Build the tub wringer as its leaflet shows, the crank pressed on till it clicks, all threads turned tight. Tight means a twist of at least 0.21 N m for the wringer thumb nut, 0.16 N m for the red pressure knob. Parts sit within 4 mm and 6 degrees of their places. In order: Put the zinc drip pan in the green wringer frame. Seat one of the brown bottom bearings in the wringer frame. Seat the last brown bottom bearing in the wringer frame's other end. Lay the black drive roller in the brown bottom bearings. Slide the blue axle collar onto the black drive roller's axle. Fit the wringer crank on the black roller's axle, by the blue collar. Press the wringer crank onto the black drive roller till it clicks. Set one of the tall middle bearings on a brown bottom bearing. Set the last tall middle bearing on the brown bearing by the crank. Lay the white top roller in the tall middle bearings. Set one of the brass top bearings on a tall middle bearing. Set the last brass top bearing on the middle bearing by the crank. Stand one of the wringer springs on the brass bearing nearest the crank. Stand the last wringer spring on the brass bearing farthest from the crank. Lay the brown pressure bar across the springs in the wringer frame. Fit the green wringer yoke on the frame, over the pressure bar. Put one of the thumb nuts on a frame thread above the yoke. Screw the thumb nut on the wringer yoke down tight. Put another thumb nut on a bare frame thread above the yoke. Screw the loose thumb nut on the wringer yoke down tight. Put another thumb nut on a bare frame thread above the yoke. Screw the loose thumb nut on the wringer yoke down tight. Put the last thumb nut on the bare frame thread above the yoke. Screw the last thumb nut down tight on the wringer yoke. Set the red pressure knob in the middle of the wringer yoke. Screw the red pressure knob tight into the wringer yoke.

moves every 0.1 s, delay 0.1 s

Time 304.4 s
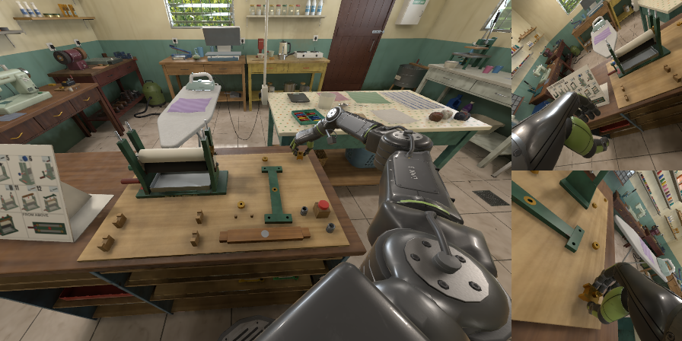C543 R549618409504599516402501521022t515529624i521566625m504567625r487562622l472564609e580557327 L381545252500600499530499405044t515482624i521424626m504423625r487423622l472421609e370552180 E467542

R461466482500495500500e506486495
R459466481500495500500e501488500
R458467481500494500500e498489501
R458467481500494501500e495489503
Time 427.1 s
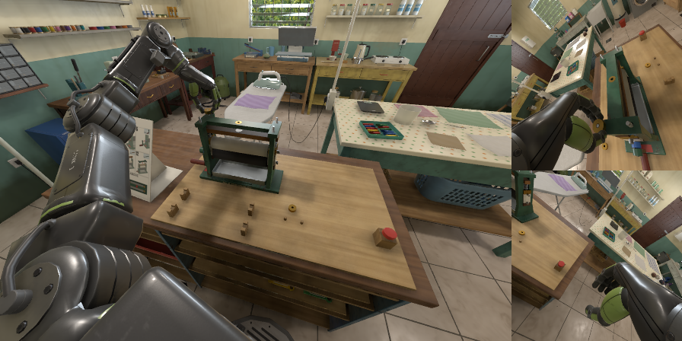C543 R608545256500600499527501596034t515522625i521572625m504571625r488572621l473574609e618540173 L453560397499600500401499488019t516470624i524437625m507434626r490457556l478459551e417539329 E530542

L500499500499518500500t497490497i499504499m499507498
L500499500499512500500t499496499i500502499m500503499
Lt500501500i500499500m500499500l500501500
Lt500503500i500497500m500497500r500501500
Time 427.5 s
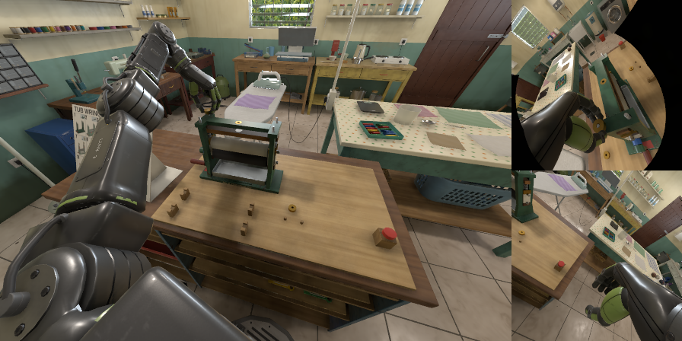C543 R608545256500600499527501596034t515522625i521572625m504571625r488572621l473574609e618540173 L453560397499600499400499508020t516470624i524436625m506434626r490457556l478458551e433533333 E530542

Lt499504500i500496500m500495500
Li500497500
hold
Li500498500r500500503l501501502
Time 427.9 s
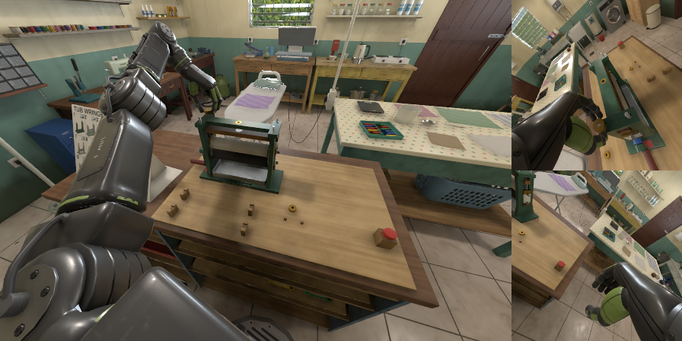C543 R608545256500600499527501596034t515522625i521572625m504571625r488572621l473574609e618540173 L453560397499600499400499509028t516474624i524432625m507429626r490458556l478459551e434533333 E530542

Lt499501500m500501499r500501504l501501505
L500499498500494500500r500502507l501501504
L500499498500487500500t499501500
L498499498501483500500r500500504l500500502e458512488
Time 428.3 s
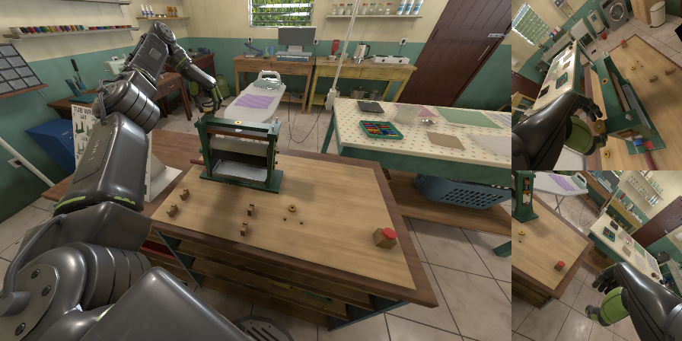C543 R608545256500600499527501596034t515522625i521572625m504571625r488572621l473574609e617540173 L453560397499600499400499503030t515475624i524431625m507430625r490459562l478460555e430534333 E530542

L498498498501483499500r500500502
L500498498500483499500r500500502l500500502
L501499498500483499500r500500502
L501499499500481500500l501500502
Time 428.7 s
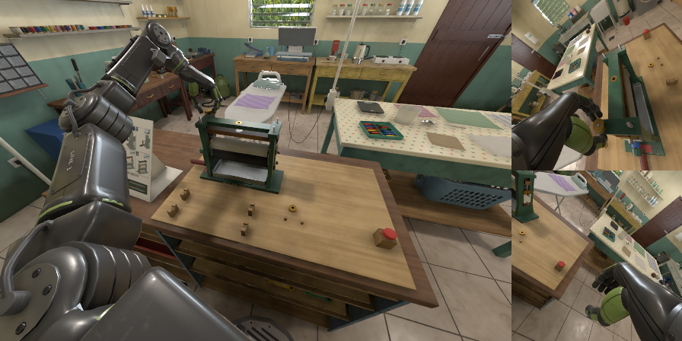C543 R608545256500600499527501596034t515522625i521572625m504571625r488572621l473574609e618540173 L453561397499600499403499477030t515476624i524431625m507430625r490460565l478460557e416538328 E530542

L499499499500469500500r500500501
L499498498501456500500
L499498497501450500500l500500501
L501498497500449499500e486498489
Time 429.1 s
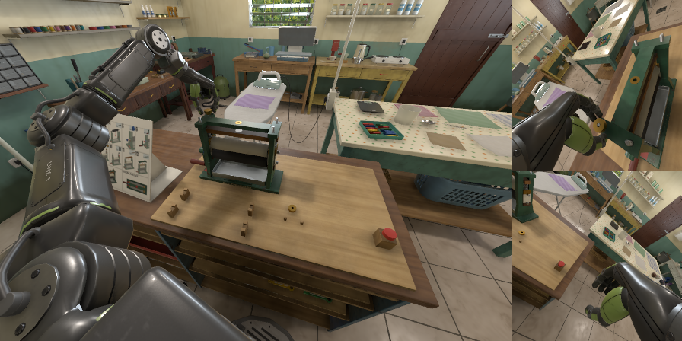C543 R608545256500600499527501596034t515522625i521572625m504571625r488572621l473574609e618540173 L452561397498600499427498432030t515476624i524431625m507430625r490460566l479460559e405542322 E530542

L502499498500448499500
L502499499500446500500
L502499500500444500500
L502499500500442500500
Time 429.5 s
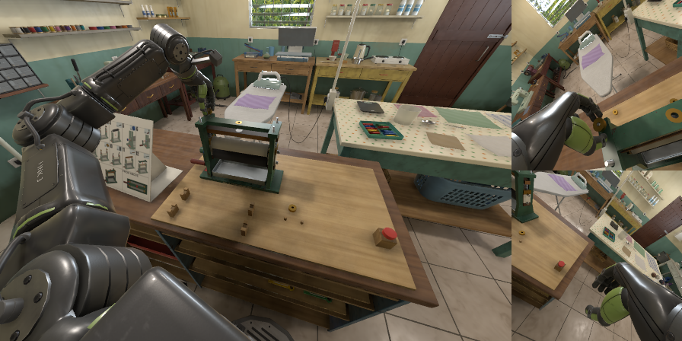C543 R608545256500600499527501596034t515522625i521572625m504571625r488572621l473574609e618540173 L453561396499600499496499400030t515476624i524430625m507430625r490460566l479460559e402540320 E530542

L501499499500441500500t500496500i499504500m500504500e537482520
L501499499499441501500
L501498499500450501500t500496500i500504500m500504500
L501500498499472501500t500497500i500504500m500501500
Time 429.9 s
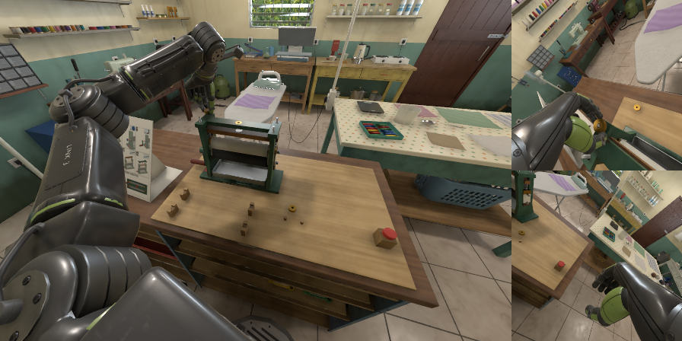C543 R608545256500600499527501596034t515522625i521572625m504571625r488572621l473574609e618540173 L453560397500600500573500431024t515472624i523434625m507433625r490460566l479460559e416534327 E530542

L500500497499500500500t501495499i500502500m500504499
L499499497499530500500t502483494i499508497m499510496r500500497l500500498
L498499497499550500500t503473489i498514495m499516493e461509483
L498499497499558500500t501475490m499514494r500500497l501500497
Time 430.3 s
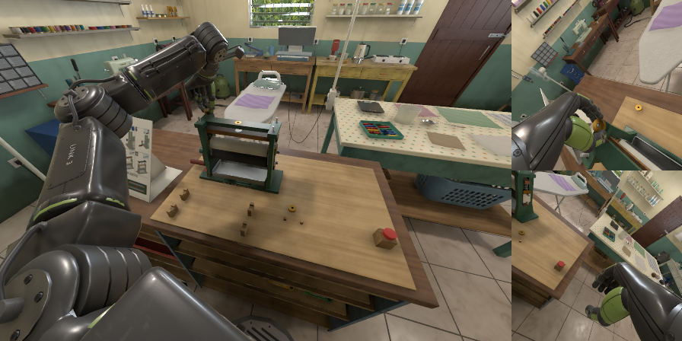C543 R608545255500600499527501596034t515522625i521572625m504571625r488572621l473574609e618540173 L453561396499600499562500421019t517469623i524436625m506434625r490460565l478460558e417535328 E530542

L499499498500559499500m500514495r500500497
L499499499500558499500t499477491r500500497l501499498
L499498499500556499500t498479492i498512496m500513495r500500497l500500498
L499498499500554499500t498481493i498510497m500512495r500500497l500500498
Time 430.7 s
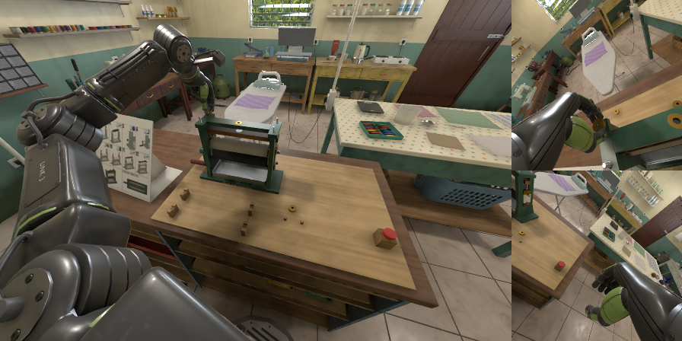C543 R608545256500600499527501596034t515522625i521572625m504571625r488572621l473574609e618540173 L453561396499600499481498402018t518468623i524436625m506434625r490460561l479460555e403540321 E530542

L499499499500553499500t497482494m500511496l500500498e503500502
L499499500500552499500t497483494i498509497r500499497l500499498
L499498500500551500500l500499498
L499499500500543499500t498483495i499508498m499510497l500499498
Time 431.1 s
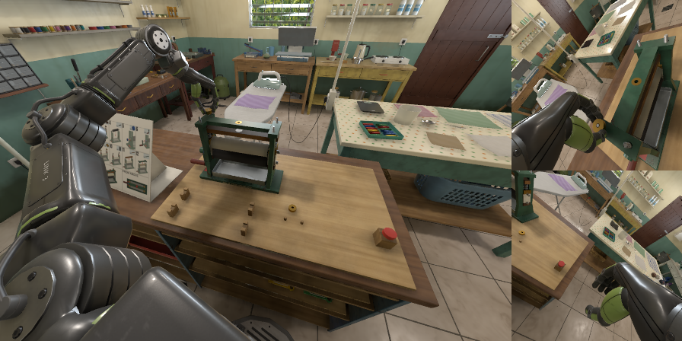C543 R609545256500600499527501596034t515522625i521572625m504571625r488572621l473574609e618540173 L453561397499600499418498443018t517469624i524437625m507434625r490459558l479459553e404541322 E530542

L500499500500530499500t497484495i499507498r499499499
L500499500500522500500m500509497l500499499
L499499500500519500500t497484495i499506498r499499499
L500499500500518500500t497485495m500508497r500498499
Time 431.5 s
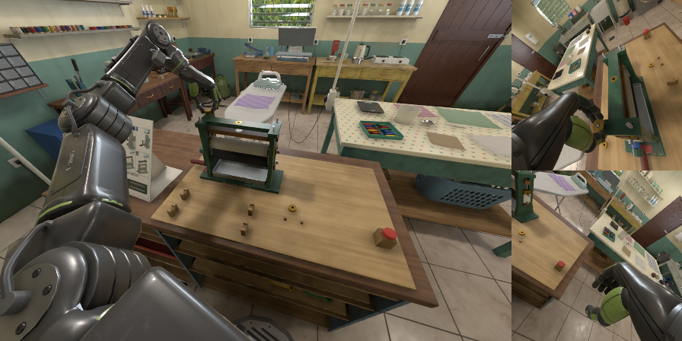C543 R608545256500600499527501596034t515522625i521572625m504571625r488572621l473574609e618540173 L453560397499600500401499484019t516469624i524437625m506435625r490458556l478458551e416539328 E530542

L500500500499518500500t496486495
L500500500499516500500i499505499
L501500499500509501500t496487496m500508497
Lt496486495i499506498
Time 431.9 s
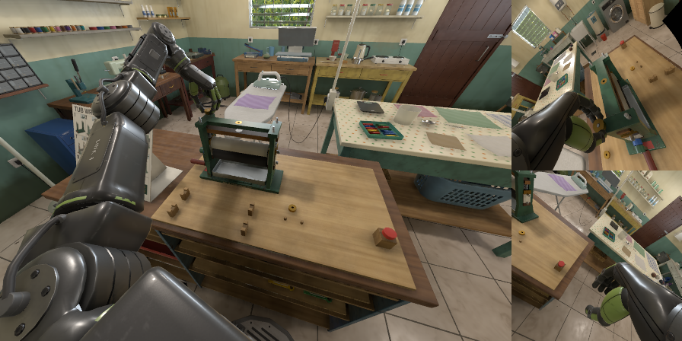C543 R608545256500600499527501596034t515522625i521572625m504571625r488572621l473574609e618540173 L453560397500600499400500508019t516470624i524437625m506435625r490457556l478458551e431534333 E530542

hold
hold
Lt498491497i499503499m500505498
Lt500499500i500501500m500501500
L501499500t500502500i500498500m500498500
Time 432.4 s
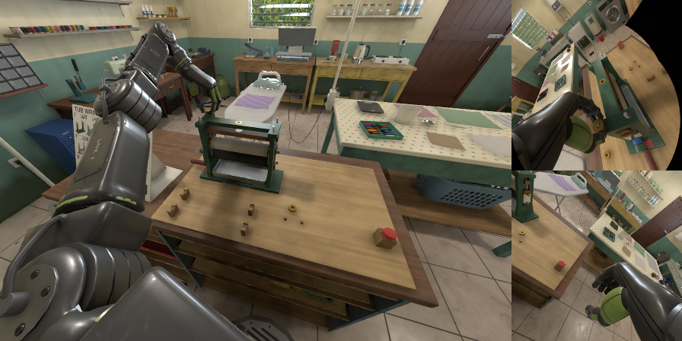C543 R608545256500600499527501596034t515522625i521572625m504571625r488572621l473574609e618540173 L453560397499600500400499509019t516470624i524437625m507434625r490457556l478458551e432534333 E530542

Lt500504500i500496500m500496500
hold
hold
L499499498499497500500
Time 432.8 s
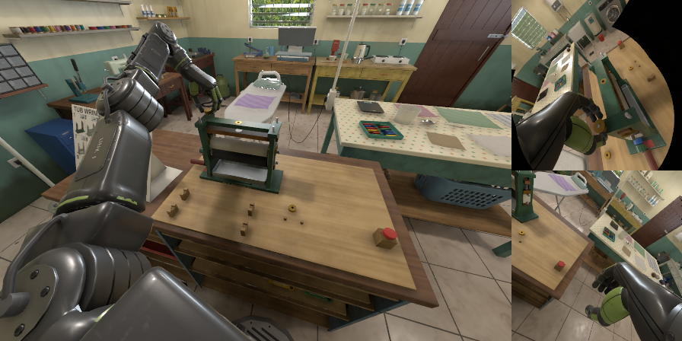C543 R608545256500600499527501596034t515522625i521572625m504571625r488572621l473574609e618540173 L453560397499600500400499509027t516474624i524433625m507431625r490457556l478458551e433533333 E530542

L499499498500490500500i500499500
L499499498500485500500r500502502l500501502
L498499497500483499500t499501500i500499500r500502504l501502503e465509490
L499499498500482499500i500499501l500501502
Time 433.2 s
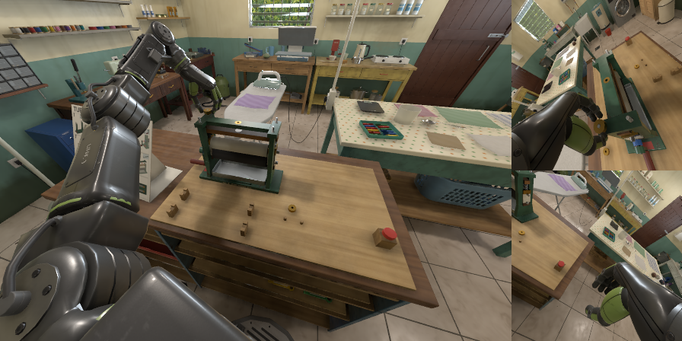C543 R608545256500600499527501596034t515522625i521572625m504571625r488572621l473574609e618540173 L453561397499600499400498497028t516474624i524432625m507430625r490457556l478458551e423536331 E530542

L500499498500483499500r500501506l501502503
L501499499500483500500t500501501i500499500r500501505l501502503
L501498499500475500500t500501501r500501504l501502503
L500498498501462500500r500500502l500500502
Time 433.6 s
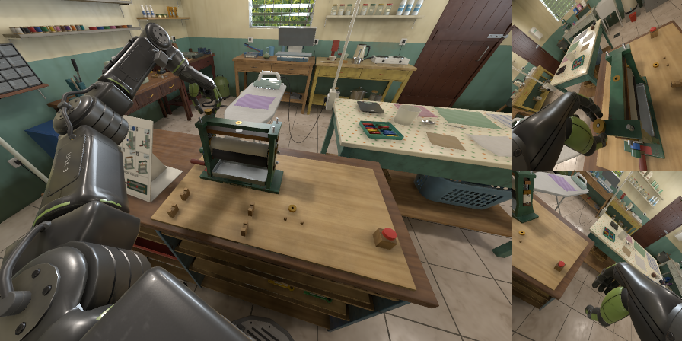C543 R608545256500600499527501596034t515522625i521572625m504571625r488572621l473574609e618540173 L453561397499600499404499471030t515475624i524431626m507430625r490460563l479461555e413539327 E530542

L499498497501452500500r500500502l500500502
L500498497500449500500e481500486
L502499498500448499500l500500502
L502499499501447499500
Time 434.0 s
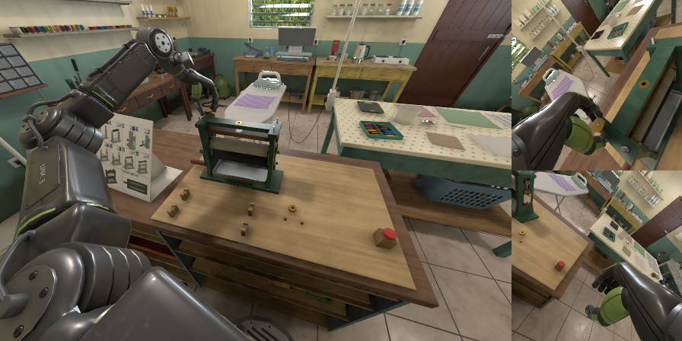C543 R608545256500600499527501596034t515522625i521572625m504571625r488572621l473574609e618540173 L453561396498600499441498419031t515476625i524430625m507430625r490460565l479462558e402542320 E530542

L502499499500445500500
L502498500500443500500e523486514
L501499500500442500500t500496500i499503500m500504500
L500499499500441500500t500494500i499504500m500505500
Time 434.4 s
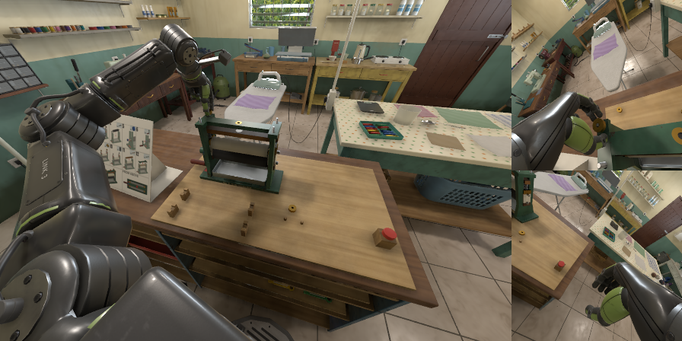C543 R608545256500600499527501596034t515522625i521572625m504571625r488572621l473574609e618540173 L453561397500600499518499402031t515476625i524430625m507430625r490460566l478461559e406538322 E530542

L501499499499442501500t500494500m500505500e548485521
L501499499499460501500i500504501m500501500
Lt500497499i500501500m499503499
L499499497499516500500t501488496i499505498m499508497r500500498l501499498
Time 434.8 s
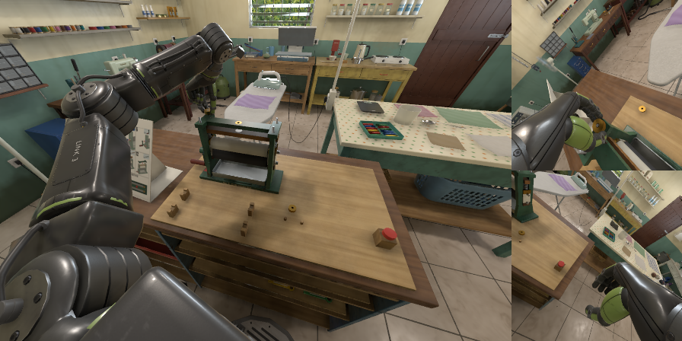C543 R608545256500600499527501596034t515522625i521572625m504571625r488572621l473574609e618540173 L453561397500600500581500441023t515471625i523434626m507432626r490460566l478461559e421533329 E530542

L499499497499543500500t502481493i499508497m499512495r500500497
L498499497500556500500t502483494l501499497
L498498498500559500500t501482494i499510497r500500497e462513480
L499498499500558500500t500482494m500511496r500500497l500500498
